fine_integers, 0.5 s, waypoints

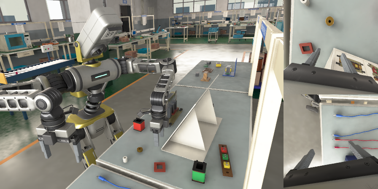R 379 -370 194, 0 0 -100, 87 50 0, 110. L 466 37 76, -1 1 -100, -36 93 1, 66. Base. Camera 953 -552 612, -65 66 -37, 73 68 -6
37941,-37043,19363,-15692,-27212,54,11000,46595,3747,7567,5722,-30823,-100,6635,0,0,0

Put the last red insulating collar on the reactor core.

37941,-37064,19344,-15686,-27204,36,11000,53017,-4442,4779,10481,-29605,7,6635,0,3,-1
